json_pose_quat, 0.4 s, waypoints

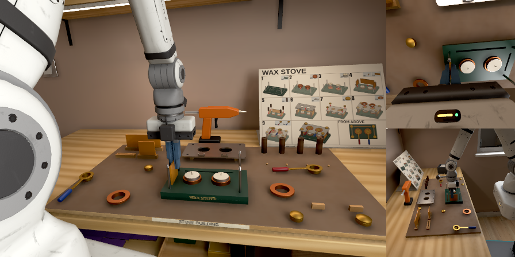R 475 30 70, 0 0 -100, 14 -99 0, 3. Base. Camera -13 -204 329, 90 33 -30, 32 -94 -6
{"arm": {"position": [0.475, 0.030, 0.070], "rotation": [0.002, -0.997, -0.072, 0.001], "gripper": 0.003}, "base": [0.000, 0.000, 0.000]}

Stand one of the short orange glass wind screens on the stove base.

{"arm": {"position": [0.475, 0.030, 0.067], "rotation": [0.002, -0.997, -0.073, -0.001], "gripper": 0.014}}
